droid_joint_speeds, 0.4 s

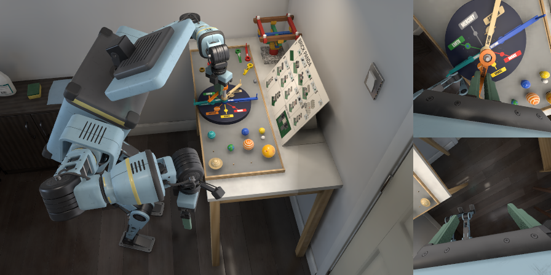R joints 12 124 32 102 123 -91 28, 445 -400 321, 0 0 -100, 0 -100 0, 110. L joints 104 64 -67 126 -92 100 122, 413 289 131, 0 0 -100, 88 -48 -1, 11. Torso joints 354. Base. Camera 606 -919 1299, -13 62 -77, 98 18 -3

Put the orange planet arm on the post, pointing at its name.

[0.00, 0.00, 0.00, 0.00, 0.00, 0.00, 0.00, 0.00, -0.22, 0.01, -0.10, -0.01, -0.25, -0.19, -0.04, 0.93, 0.000, 0.000, 0.000, 0.000]
